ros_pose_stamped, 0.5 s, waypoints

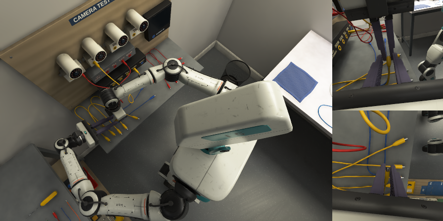R 497 65 79, 0 0 -100, -95 30 0, 13. L 510 108 102, -26 -90 -35, -96 28 0, 26. Base. Camera 149 198 1038, 16 -30 -94, -82 -57 4
right_pose: {position: {x: 0.4966, y: 0.0653, z: 0.0789}, orientation: {x: 0.592, y: -0.806, z: -0.002, w: 0.001}}
right_gripper: {position: 0.0125}
left_pose: {position: {x: 0.5098, y: 0.1080, z: 0.1023}, orientation: {x: 0.493, y: -0.656, z: 0.343, w: 0.457}}
left_gripper: {position: 0.0265}
base: {forward: 0.0000, left: 0.0000, turn_left: 0.000}

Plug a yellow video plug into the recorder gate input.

right_pose: {position: {x: 0.4965, y: 0.0653, z: 0.0789}, orientation: {x: 0.591, y: -0.806, z: -0.002, w: 0.001}}
right_gripper: {position: 0.0000}
left_pose: {position: {x: 0.5060, y: 0.0966, z: 0.0751}, orientation: {x: 0.492, y: -0.673, z: 0.328, w: 0.444}}
